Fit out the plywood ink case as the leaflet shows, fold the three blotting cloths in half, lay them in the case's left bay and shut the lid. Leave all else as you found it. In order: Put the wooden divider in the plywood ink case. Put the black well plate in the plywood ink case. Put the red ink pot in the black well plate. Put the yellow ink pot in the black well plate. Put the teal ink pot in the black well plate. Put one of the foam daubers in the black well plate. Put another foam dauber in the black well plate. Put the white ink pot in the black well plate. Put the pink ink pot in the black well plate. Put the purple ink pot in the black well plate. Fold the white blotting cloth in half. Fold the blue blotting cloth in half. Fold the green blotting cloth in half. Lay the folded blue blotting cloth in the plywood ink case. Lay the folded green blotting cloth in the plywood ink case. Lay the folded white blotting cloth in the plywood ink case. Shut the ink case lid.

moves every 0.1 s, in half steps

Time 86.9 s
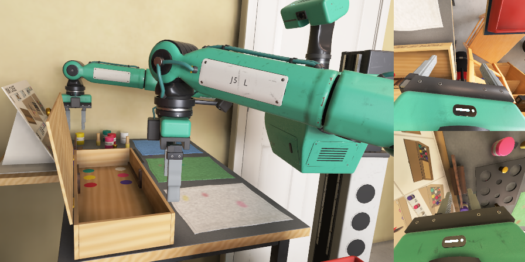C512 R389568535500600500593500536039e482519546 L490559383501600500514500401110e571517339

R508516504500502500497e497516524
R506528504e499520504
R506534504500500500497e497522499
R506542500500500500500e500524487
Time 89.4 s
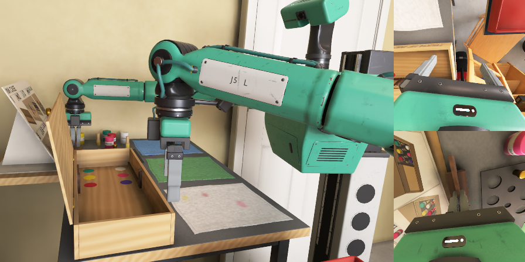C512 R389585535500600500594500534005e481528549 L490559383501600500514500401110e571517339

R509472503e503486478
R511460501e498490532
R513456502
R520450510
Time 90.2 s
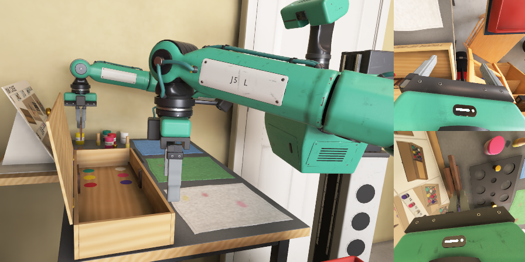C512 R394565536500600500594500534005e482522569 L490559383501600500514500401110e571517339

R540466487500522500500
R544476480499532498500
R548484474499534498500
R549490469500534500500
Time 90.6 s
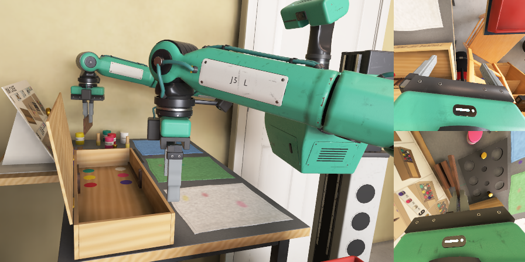C512 R403560531500600500599500514005e483521578 L490559383501600500514500401110e571518339

R547492470500534500500
R547492470500534500500
R547492470499534498500
R549492469499534498500
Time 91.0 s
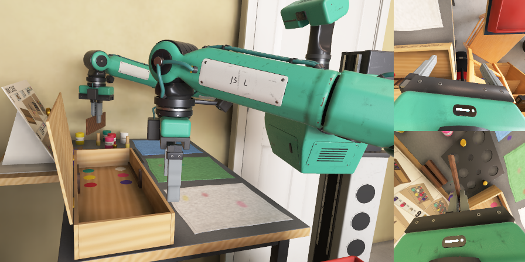C512 R413558524499600501599501489005e484522583 L490559383501600500514500401110e571518339

R547492470500534500500
R546494466500534500500e500502500
R545494462498534501500e499498498
R540496455498532501500
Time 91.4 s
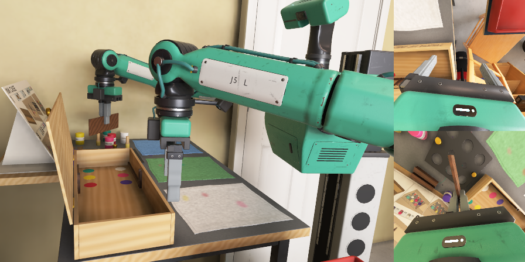C512 R422557517499600501594501465005e484523585 L490559383501600500514500401110e571517339

R535498451500528500500
R528502443499526498500
R524504438499524498500
R523506434500524500500
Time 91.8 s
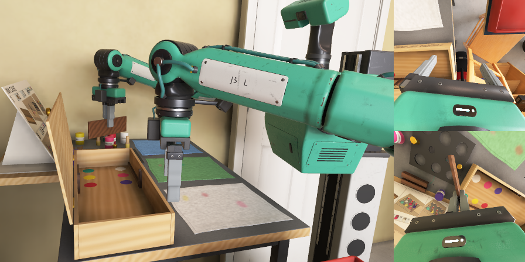C512 R428558505500600500585500447005e483524578 L490559383501600500514500401110e571517339

R523506434500524500500
R523506434498524501500
R523506434498524501500e494500449
R525506433500524500500
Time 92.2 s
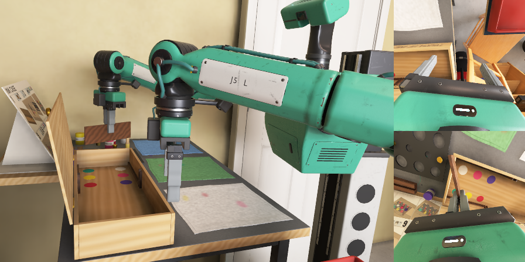C512 R433560490500600500574500433005e481524568 L490559383501600500514500401110e570517339

R524506431500524500500
R522506432498524501500
R522506432499522503500
R523506434500522500500
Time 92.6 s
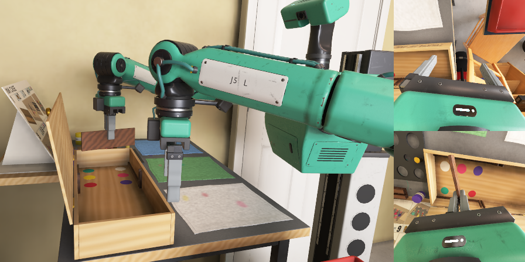C512 R437561476500600500561500421005e481525557 L490559382501600500514500401110e570517339

R525506433500524500500
R522506432500526500500e506494435
R522506432499524503500
R520502439499522503500
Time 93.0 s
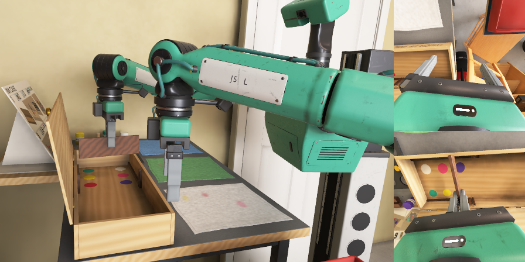C512 R442563461500600501546500411005e482524544 L490559382501600500514500401110e570516339

R519504450500518500500
R513502462500514500500
R510502474498510501500
R508500487498506501500
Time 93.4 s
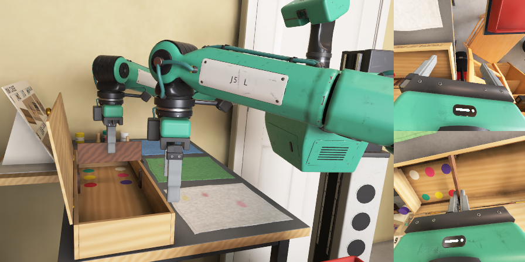C512 R445564452500600500536500407005e484525535 L490559382501600500514500401110e570517339

R505498496
hold
hold
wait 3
R501496502
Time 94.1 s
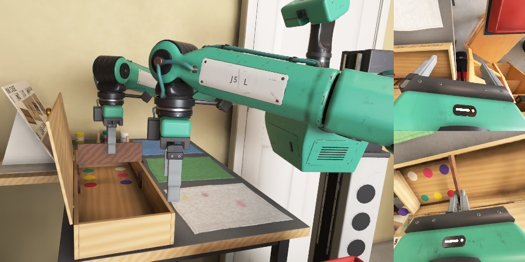C512 R445564451500600500535500406005e484525535 L490559383501600500514500401110e570517339

hold
hold
R501498504
R501500504
R501506504
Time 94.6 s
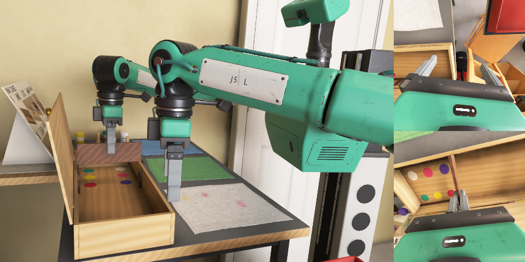C512 R445564451500600500535500406005e484525535 L490559383501600500514500401110e570517339

R503510501
R503510501
R503508501
R503508503
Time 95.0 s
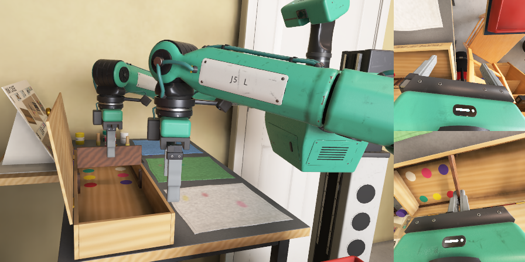C512 R445567451500600500535500406005e484526535 L490559383501600500514500401110e570517339

R503510503
R501510504
R501510502
R503510501
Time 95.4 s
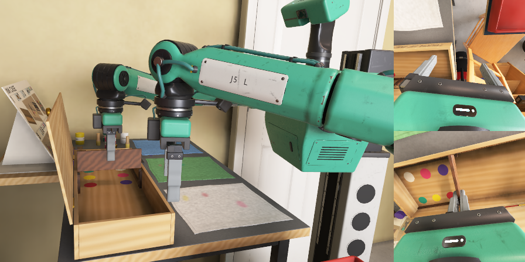C512 R444569451500600500535500406005e484528535 L490559383501600500514500401110e570517339

R503510501
R503510503
R501508504
R503508503
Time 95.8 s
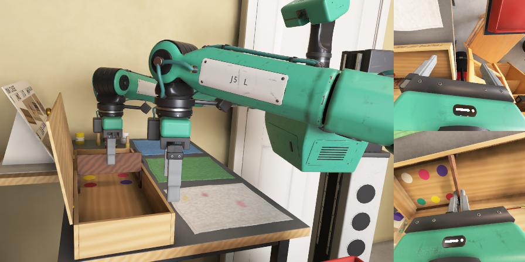C512 R445572451500600500536500407005e484529535 L490559383501600500514500401110e570517339

R501510502
R501510502
R503510503
R503510503
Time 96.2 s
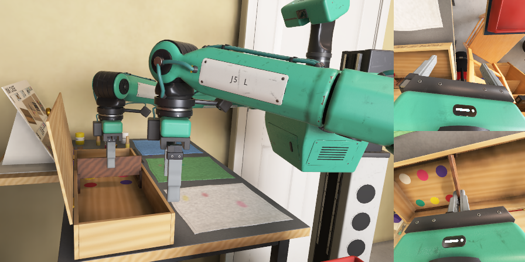C512 R445574451500600500536500407005e484531535 L490559382501600500514500401110e570517339

R501510504
R501508502
R501510502
R503510503
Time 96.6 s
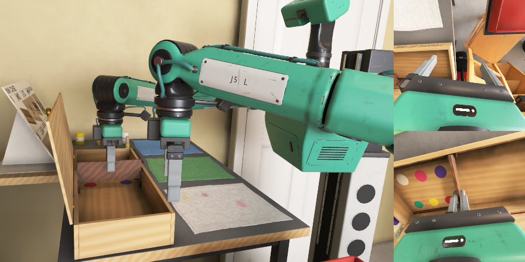C512 R445577451500600500536500407005e484532535 L490559383501600500514500401110e570517339

R503508503
R501508504
R501510502
R503510501
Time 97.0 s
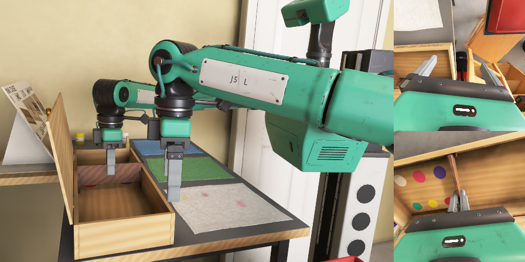C512 R445579451500600500536500407005e484533536 L490559383501600500514500401110e570517339

R503510503
R503510503
R501510504
R501510502
